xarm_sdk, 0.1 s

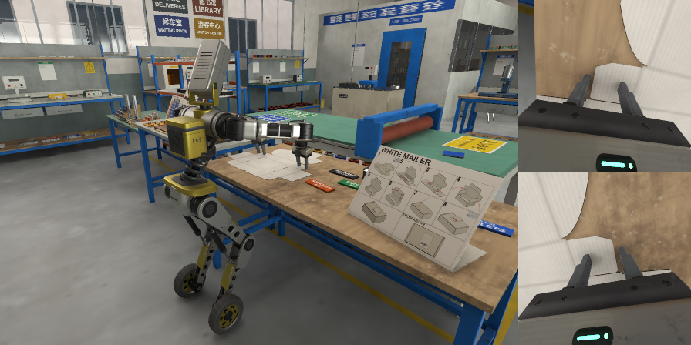R 555 -192 15, 22 4 -97, -7 -100 -6, 50. L 584 180 15, 21 -7 -98, -8 -100 6, 51. Base. Camera -740 -1174 576, 65 68 -35, 72 -70 -1
right.set_servo_cartesian([555.4, -191.8, 15.5, -176.7, -12.5, -4.7])
right.set_gripper_position(386)
left.set_servo_cartesian([583.8, 180.1, 15.5, 176.7, -12.3, -3.7])
left.set_gripper_position(391)
base.move(0.0, 0.0, 0.0)

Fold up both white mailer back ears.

right.set_servo_cartesian([554.5, -184.4, 13.0, -175.8, -12.0, -5.4])
right.set_gripper_position(383)
left.set_servo_cartesian([581.9, 174.9, 13.0, 175.8, -11.8, -3.7])
base.move(-0.1, -0.1, 0.0)
